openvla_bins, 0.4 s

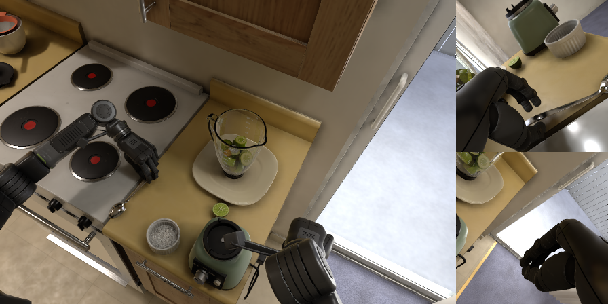R 129 201 631, 4 64 77, 40 -71 57, 0, tips 15 42 124, 23 50 126, 6 50 125, -10 42 60, -21 40 55. L -250 74 990, 18 76 62, -80 -26 54, 23, tips 15 -28 124, 24 -65 126, 6 -65 125, -10 -40 66, -21 -39 60. Camera 883, 7 -59 -80

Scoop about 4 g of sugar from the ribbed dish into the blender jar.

128 128 128 128 128 128 0 128 128 128 128 128 128 128 128 128 128 128 128 128 128 128 128 126 129 100 161 101 60 128 128 128 128 128 128 128 128 128 128 128 128 128 128 128
